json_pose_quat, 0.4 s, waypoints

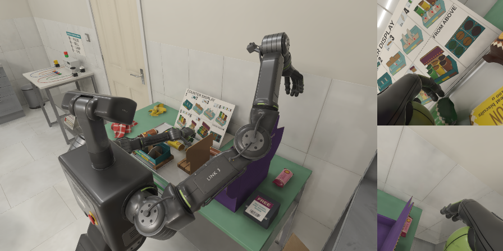R 601 -260 1381, 0 0 -100, 98 -19 0, 96, tips 15 -12 123, 21 106 124, 4 106 125, -13 107 122, -28 104 102. L 698 304 857, 34 27 -90, -93 0 -36, 57, tips 15 -11 124, 24 -82 125, 6 -82 125, -10 -40 66, -21 -39 59. Base. Camera -154 -540 1732, 60 60 -54, 69 -72 -2
{"right": {"position": [0.601, -0.260, 1.381], "rotation": [0.000, 0.772, 0.636, 0.001], "gripper": 0.096, "thumb": [0.015, -0.012, 0.123], "index": [0.021, 0.106, 0.124], "middle": [0.004, 0.106, 0.125], "ring": [-0.013, 0.107, 0.122], "little": [-0.028, 0.104, 0.102]}, "left": {"position": [0.698, 0.304, 0.857], "rotation": [0.220, -0.708, 0.671, -0.033], "gripper": 0.057, "thumb": [0.015, -0.011, 0.124], "index": [0.024, -0.082, 0.125], "middle": [0.006, -0.082, 0.125], "ring": [-0.010, -0.040, 0.066], "little": [-0.021, -0.039, 0.059]}, "base": [0.000, 0.000, 0.000]}

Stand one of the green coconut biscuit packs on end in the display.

{"left": {"gripper": 0.038, "thumb": [0.016, -0.022, 0.123], "index": [0.023, -0.076, 0.125], "middle": [0.006, -0.075, 0.124], "ring": [-0.010, -0.040, 0.065], "little": [-0.021, -0.039, 0.058]}}
